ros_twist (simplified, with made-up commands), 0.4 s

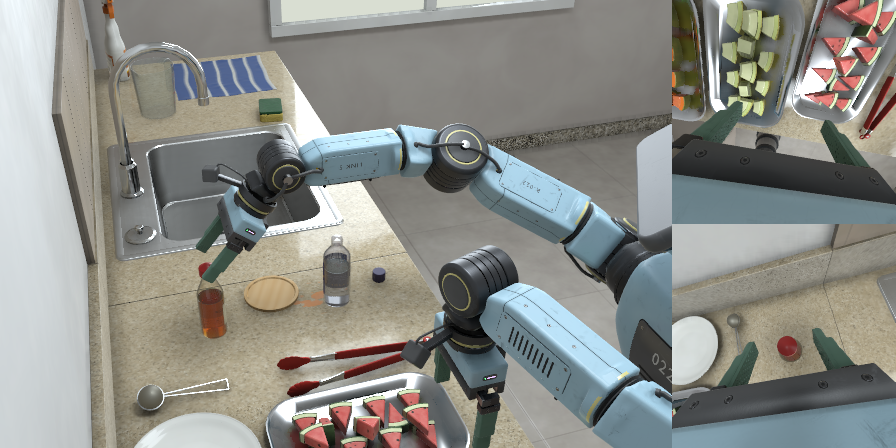R 695 -428 1114, 64 -2 -77, -1 -100 1, 77. L 422 -9 1112, 0 0 -100, 0 -100 0, 110. Camera 772 580 1841, -24 -80 -55, -96 29 0

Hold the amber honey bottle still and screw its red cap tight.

right_twist: {linear: {x: -0.099, y: 0.066, z: 0.037}, angular: {x: 0.00, y: -0.16, z: -0.12}}
right_gripper: {position: 0.084}
left_twist: {linear: {x: 0.000, y: 0.000, z: 0.000}, angular: {x: 0.00, y: 0.00, z: 0.00}}
left_gripper: {position: 0.110}
